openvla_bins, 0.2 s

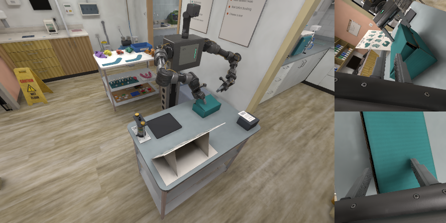R 307 -92 1249, 46 59 66, 56 38 -73, 80. L 483 -201 1318, -74 46 -49, -23 51 83, 18. Base. Camera 1659, 4 -75 -66

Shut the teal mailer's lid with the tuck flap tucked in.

129 130 128 147 119 139 186 128 128 128 128 128 128 42 128 128 128
